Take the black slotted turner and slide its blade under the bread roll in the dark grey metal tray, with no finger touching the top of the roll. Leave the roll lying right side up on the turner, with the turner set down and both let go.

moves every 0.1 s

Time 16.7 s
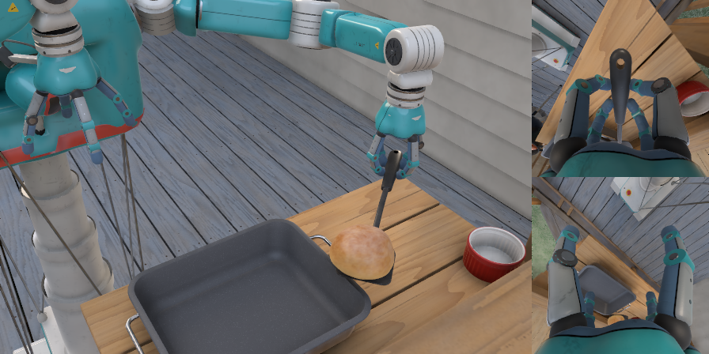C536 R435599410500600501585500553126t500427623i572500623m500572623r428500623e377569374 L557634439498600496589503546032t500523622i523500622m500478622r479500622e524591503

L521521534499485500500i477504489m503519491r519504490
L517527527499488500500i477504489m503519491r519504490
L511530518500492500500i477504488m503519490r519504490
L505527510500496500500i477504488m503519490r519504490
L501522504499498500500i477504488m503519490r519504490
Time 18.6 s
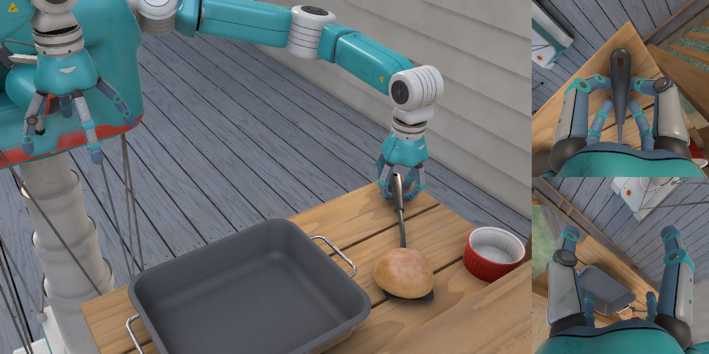C536 R435599410500600501585500553126t500427623i572500623m500572623r428500623e377569374 L564655450500600498579501561037t500526622i525500623m500476622r476500622e524599511

Lt500508500i509500500m500491500r490500500
L500493500t500519500i520500500m500479500r479500500
L500484500t500517501m500482501
L499474501t500511501i512500500r487500501
L497465502
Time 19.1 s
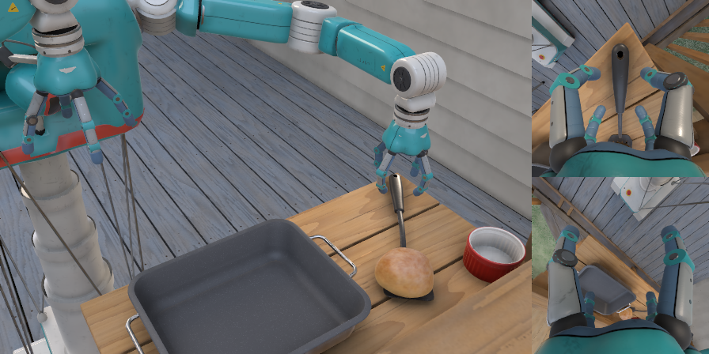C536 R435599410500600501585500553126t500427623i572500623m500572623r428500623e377569374 L564647450500600498579501561074t500544623i544500623m500457623r457500623e524596511

L494459504
L488456507
L482457510
L479460512
L481466511
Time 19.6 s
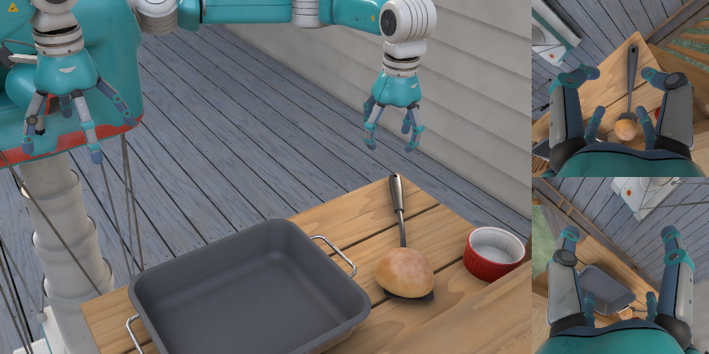C536 R435599410500600501585500553126t500427623i572500623m500572623r428500623e377569374 L556625454500600498579501561075t500544623i544500623m500456623r456500623e524586519

L485476508
L491486505
hold
L499498501501500500500
hold
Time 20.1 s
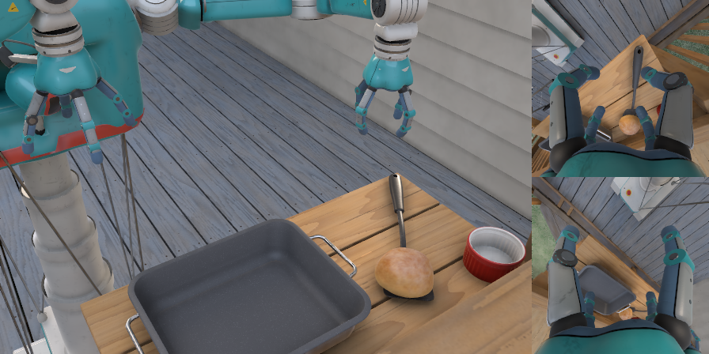C536 R435599410500600501585500553126t500427623i572500623m500572623r428500623e377569374 L553621456500600499579500561075t500544623i544500623m500456623r456500623e524583521

hold
hold
hold
hold
hold
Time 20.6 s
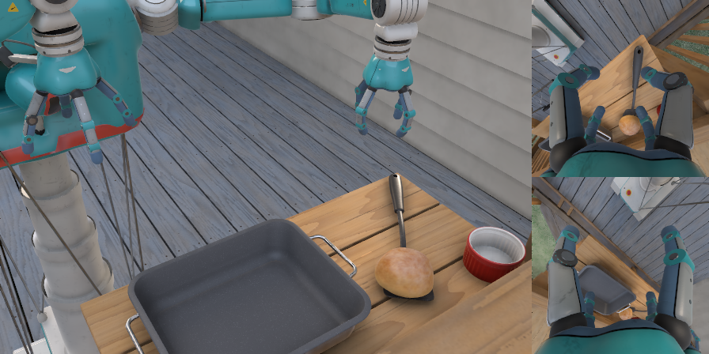C536 R435599410500600501585500553126t500427623i572500623m500572623r428500623e377569374 L553621456500600499579500561075t500544623i544500623m500456623r456500623e524583521

hold
hold
hold
hold
hold
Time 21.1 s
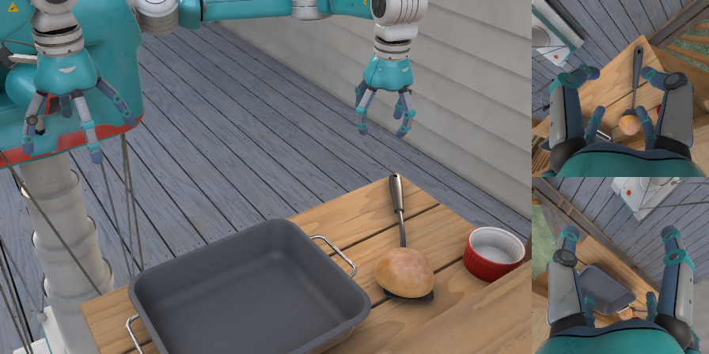C536 R435599410500600501585500553126t500427623i572500623m500572623r428500623e377569374 L553621456500600499579500561075t500544623i544500623m500456623r456500623e524583521

done
